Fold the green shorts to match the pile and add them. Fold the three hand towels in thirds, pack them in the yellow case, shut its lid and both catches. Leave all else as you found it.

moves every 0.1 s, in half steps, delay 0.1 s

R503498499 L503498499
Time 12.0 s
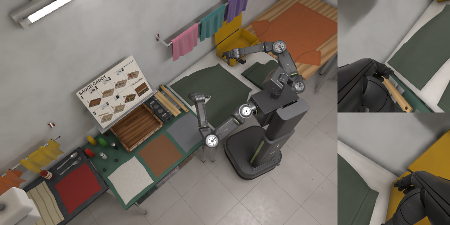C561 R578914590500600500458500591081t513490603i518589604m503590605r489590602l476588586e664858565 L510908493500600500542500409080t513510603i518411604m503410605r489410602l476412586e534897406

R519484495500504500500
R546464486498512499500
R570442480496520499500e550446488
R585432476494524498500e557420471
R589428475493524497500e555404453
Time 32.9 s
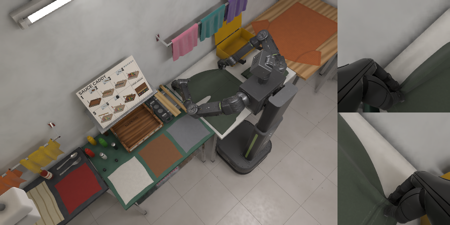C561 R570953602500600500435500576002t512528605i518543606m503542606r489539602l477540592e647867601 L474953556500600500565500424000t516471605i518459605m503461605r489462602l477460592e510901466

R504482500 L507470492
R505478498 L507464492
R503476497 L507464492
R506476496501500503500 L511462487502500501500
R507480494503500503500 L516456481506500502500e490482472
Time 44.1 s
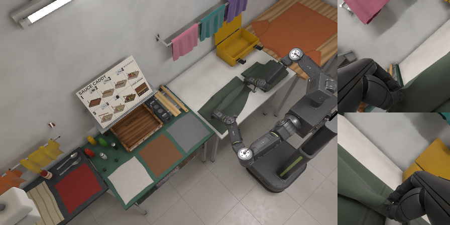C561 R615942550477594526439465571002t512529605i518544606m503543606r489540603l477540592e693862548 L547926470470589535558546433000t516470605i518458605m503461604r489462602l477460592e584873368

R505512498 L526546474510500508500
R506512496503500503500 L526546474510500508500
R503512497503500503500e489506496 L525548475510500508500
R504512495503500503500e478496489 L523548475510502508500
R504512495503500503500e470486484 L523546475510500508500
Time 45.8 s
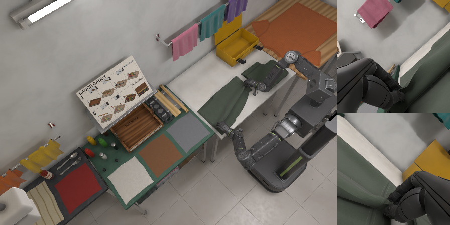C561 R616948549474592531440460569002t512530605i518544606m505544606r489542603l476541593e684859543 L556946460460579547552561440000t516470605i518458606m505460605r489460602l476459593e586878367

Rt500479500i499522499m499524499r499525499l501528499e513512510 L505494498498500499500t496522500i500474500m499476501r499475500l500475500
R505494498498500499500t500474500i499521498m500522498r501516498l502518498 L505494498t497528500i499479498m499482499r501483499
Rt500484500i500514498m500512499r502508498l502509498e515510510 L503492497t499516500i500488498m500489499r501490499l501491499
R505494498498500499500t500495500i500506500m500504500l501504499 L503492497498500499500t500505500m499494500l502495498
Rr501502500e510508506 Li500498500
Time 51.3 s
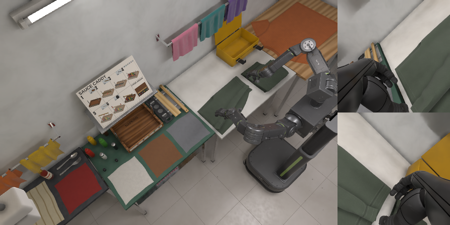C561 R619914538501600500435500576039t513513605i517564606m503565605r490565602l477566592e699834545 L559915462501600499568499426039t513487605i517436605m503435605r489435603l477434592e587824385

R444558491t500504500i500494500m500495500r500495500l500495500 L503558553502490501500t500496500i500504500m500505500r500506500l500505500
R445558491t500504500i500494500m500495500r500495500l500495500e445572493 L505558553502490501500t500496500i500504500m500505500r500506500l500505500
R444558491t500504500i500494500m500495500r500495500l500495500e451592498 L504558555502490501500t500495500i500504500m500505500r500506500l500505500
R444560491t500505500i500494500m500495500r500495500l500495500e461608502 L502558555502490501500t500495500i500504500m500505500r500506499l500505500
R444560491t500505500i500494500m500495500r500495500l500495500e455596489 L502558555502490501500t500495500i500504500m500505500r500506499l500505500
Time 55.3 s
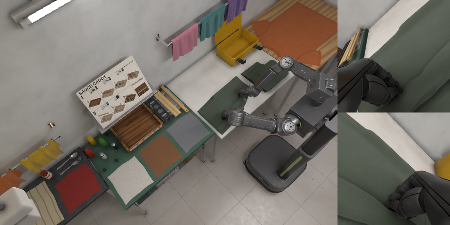C561 R603952524500600500435500576000t511543601i518537604m503542605r490538602l477540592e676870537 L571952478500600500579500439000t512457601i518460604m504459605r489462602l477460592e573848422

hold
hold
R511498494 L509498495
R518498488 L517498490
R524498484 L521498485
R524498482 L524498482
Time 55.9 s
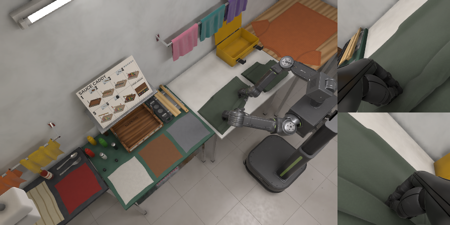C561 R605952522500600500435500576000t511543601i518537604m503542605r490538602l477540592e677869538 L572952477500600500579500439000t512457601i518460604m504459605r489462602l477460592e572848420

R524500482 L524500484
R524500482 L524500484
R524500482 L524500484
R526498482 L524498482
R526498482 L524498482e501498503
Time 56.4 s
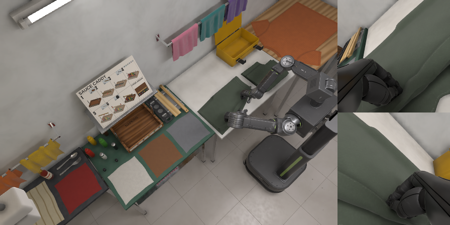C561 R609952519500600500435500576000t511543601i518537604m503542605r490538602l477540592e678869539 L576952474500600500579500439000t512457601i518460604m504459605r489461602l477460592e572849419

R526498482 L524498482
R524500484 L524498484
R524500484 L524498484
R524500482 L524500484e500500504
R524498482 L524500484e502500507
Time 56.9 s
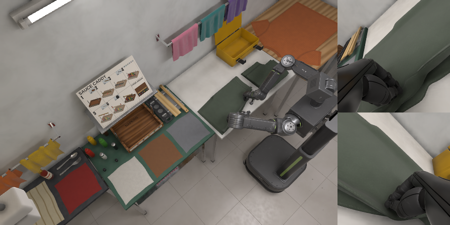C561 R614952515500600500435500576000t511543601i518537604m503542605r490538602l477540592e679869540 L581952470500600500579500439000t512457601i518460604m504459605r489462602l477460592e572849418

R518498488 L518500488
hold
hold
L503498499
hold
hold
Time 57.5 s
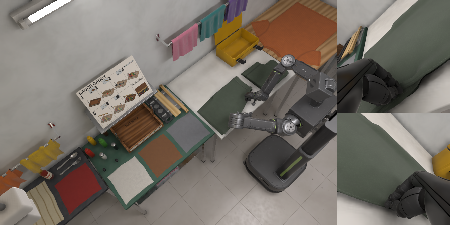C561 R616952514500600500435500576000t511543601i518537604m503542605r490538602l477540592e679869540 L584952468500600500579500439000t512457601i518460604m504459605r489462602l477460592e572849418

R509498495 L509498495
R514498491 L515498489e502500507
R520498488 L521498485e501498509
R520498487 L524498484e502498512
R520498487 L526498482e502498512
R518496488 L524498484e502498512
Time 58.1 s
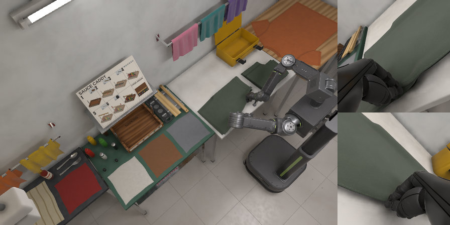C561 R619952512500600500435500576000t511543601i518537604m503542605r490538602l477540592e680869541 L587952466500600501579500439000t512457601i518460604m504459605r489462602l477460592e572849419

R514496493 L518498488
Rt506525484i498486492m501490495r500504500l500504500
Rt504518489i499490495m500493496
Rt502510494i500495498m500495498
Rt501500499i502499500m501498500
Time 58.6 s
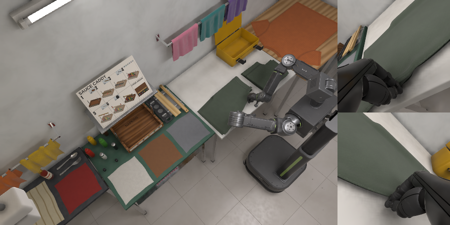C561 R621951510500600500435500576000t510543601i517539604m501542605r490541602l477543592e680869541 L589952464500600500579500439000t512457601i518460604m504459605r489462602l477460592e572849420

Rt501496500i502501500m502499500 Lt506473481i497518490m501510494r500496500l500496500
R505488498t500494501i500504501m501502500r500503500l499502500 L503488499t504478484i498514493m500506496r500494501l499494501
R510470497t499484502i502513503m500512502r499511501l498510502 L502468494500502500500t501499496i500497500m499491501r500489501l498487502e501486464
R514452497t499473502i503528504m499522501r500520501l499523501 L503452493500504500500t500526503i503478503m500477502r499478501l499477501e502476445
R516442498t500472501i502527503m500525500r500521500l501523500 L504440491500506500500t500536503i503471502m500472502r500477500l501476499e509462445
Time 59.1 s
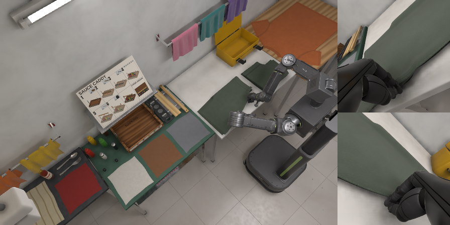C561 R621949510500600500435500576003t510531603i520544606m502548606r489548603l475550593e681866541 L589949464500600500579500439000t511457600i518457605m502456604r489453603l475450593e572846416

R522440504i500520500m501516499l501514499e514436508 L497438490500508500500i501477501m501484500r501484499e514450448
R531440519t501492500i499511499m501509499r500510499l502508498e527428513 L483438489500514500500t500517500i499488499m501491499r501490499l502491498
R542440534i498510498e539418515 L470440490499518502500t501506500i498496499
R548438541i498508498e550416515 L464440488499520502500
R550438541t501500501i499507498l500501500e558420517 L462438487499520502500
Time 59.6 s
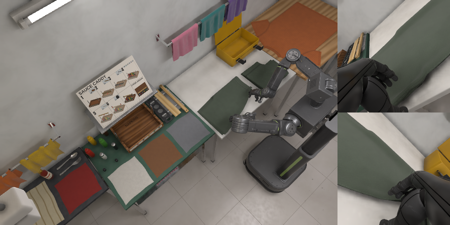C561 R627936513500600500435499576048t511508604i519567609m503570605r489569602l477571592e687852544 L586937462500600500573500432049t511492604i519430606m503431606r489430602l477428591e577834403

R550438543i500505498 L460438486500520500500t501499501i499501499
R550440543i500504498 L460438486500522500500
R550440543t501501500i499502497 L460438486500522500500
R550440541i499499498 L460438486499522502500
R550438541 L460438486499520502500
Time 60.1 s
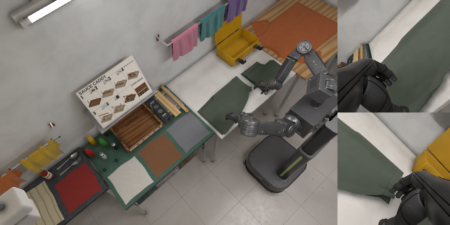C561 R637924522500600500435500576050t512509604i518572606m503570605r489570602l477572592e703840548 L577924459500600501562500421048t512491604i518431605m503430606r489430602l477428591e587820393

R550438541 L460438486499520502500
R550440543i500499500e595476510 L460438486498520499500
R550440543 L458438486498522499500
R550440541 L458438486500522500500
R542450534 L467448487500518500500
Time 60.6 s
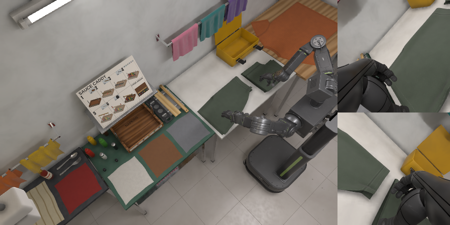C561 R647911532500600500435500576048t512509604i518570606m503570605r489570602l477572592e723834550 L568912456500600500549500413048t512491605i518431605m503430606r489430602l477428591e598809392

R527468519
hold
hold
hold
hold
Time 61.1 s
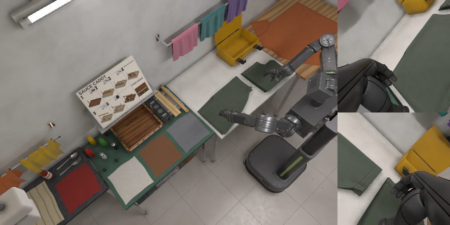C561 R651906535500600500435500576048t512509604i518570606m503570605r489570602l477572592e729833550 L565906455501600500543500410048t512491605i518431605m503430606r489430602l477428591e600807392

R485524505 L503498499
R466548510
R449568514
R445574515
R445574515
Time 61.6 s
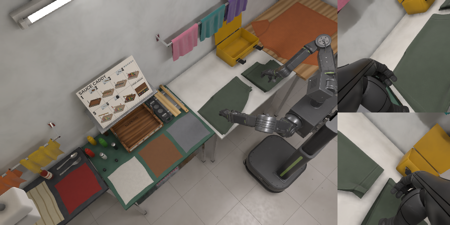C561 R646912537500600500435500576048t512509604i518570606m503570605r489570602l477572592e723836551 L565906455500600500543500410048t512491605i518431605m503430606r489430602l477428591e600807392

R445574513
R445574513e431546501
R445576515e432550499
R445576515e435550496
R445574515
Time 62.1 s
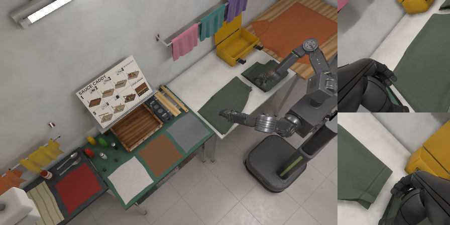C561 R633929540501600500435500576048t512509604i518570606m503570605r489570602l477572592e705848552 L565906455500600500543500410048t512491605i518431605m503430606r489430602l477428591e600807392

R445574515
R447572514
R464560509
R481548503
R496536500
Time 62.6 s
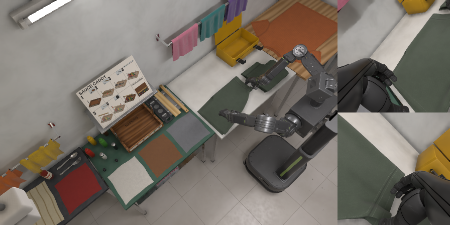C561 R622944543501600500435501576048t512509604i518570606m503570605r489570602l477572592e695858550 L565907455501600500543500410048t512491605i518431605m503430606r489430602l477428591e600807392

R502532501
R502530501
R503530499
R507520492
R514510486
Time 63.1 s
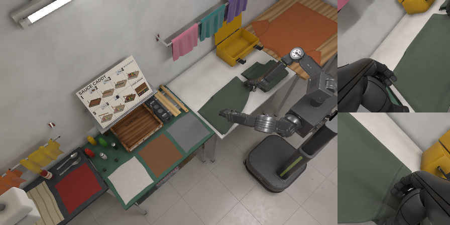C561 R622951543500600500435500576048t512509604i518570606m503570605r489570602l477572592e694863549 L565906455501600500543500410048t512491605i518431605m503430606r489430602l477428591e600807392

R518502481
R521500480
R521500478
R520500478m500499500
R520498478
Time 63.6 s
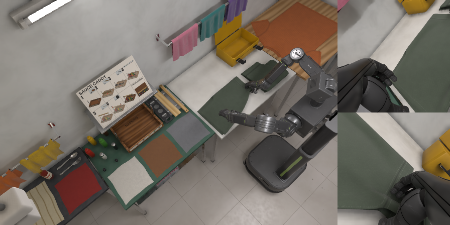C561 R625952539500600500435500576049t512509604i518570606m503571605r489570602l477572592e695863550 L565906455501600500543500410048t512491605i518431605m503430606r489430602l477428591e600807392

R519498480
R519498480
R521500480
R521500478
R520500478
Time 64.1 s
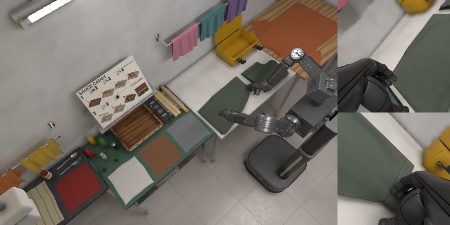C561 R629952535500600500435500576048t512509604i518570606m503570605r489570602l477572592e696863550 L565906455501600500543500410048t512491605i518431605m503430606r489430602l477428591e600807392

R520498478
R520498478
R520500478
R519498480e500498500
R516484481e500484500
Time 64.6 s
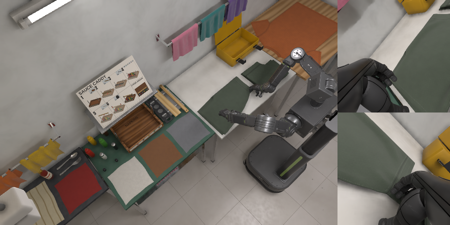C561 R632951531500600500435500576048t512509604i518570606m503570605r489570602l477572592e697864551 L565906455501600500543500410048t512491605i518431605m503430606r489430602l477428591e600807392

R513468484
R512458485
R510452487
R502440490
R495430491
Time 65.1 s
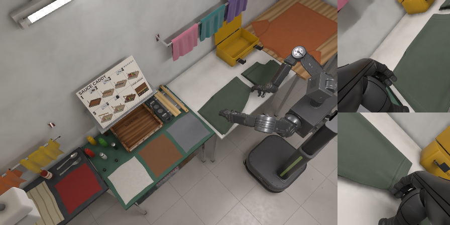C561 R635946527500600500435500576048t512509604i518570606m503570605r489570602l477572592e698859551 L565906455501600500543500410048t512491605i518431605m503430606r489430602l477428591e600807392

R490422492
R488418491
R490416492
R490416492
R488416493
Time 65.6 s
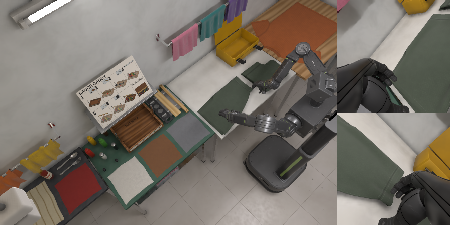C561 R633928525500600500435500576048t512509604i518570606m503570605r489570602l477572592e700847550 L565907455501600500543500410048t512491605i518431605m503430606r489430602l477428591e600807392

R488422493
R493444495
hold
hold
hold
